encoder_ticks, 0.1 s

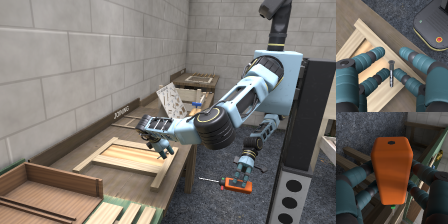R joints -20 17 -69 100 10 -23 -36, 96 168 808, 11 82 -56, -10 57 82, 34, tips 18 -25 130, 19 25 131, -19 26 131, -19 -25 131. L joints 30 60 -51 93 106 -68 -31, 415 214 906, -10 -66 -75, -76 54 -37, 19, tips 19 18 131, 19 -18 131, -19 -11 130, -19 10 129. Torso joints 796. Base. Camera 52 1021 1376, 39 -87 -31, -90 -43 4
1822,2244,1266,3182,2156,1787,1634,34,18,-25,130,19,25,131,-19,26,131,-19,-25,131,2391,2736,1467,3106,3254,1278,1699,19,19,18,131,19,-18,131,-19,-11,130,-19,10,129,796,0,0,2048

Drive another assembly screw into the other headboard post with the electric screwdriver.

1821,2246,1264,3181,2155,1796,1632,19,18,13,111,19,-29,83,-19,-29,83,-19,29,87,2407,2757,1414,3215,3087,1276,1727,20,19,18,131,19,-18,130,-19,-9,129,-19,8,129,796,0,0,2048
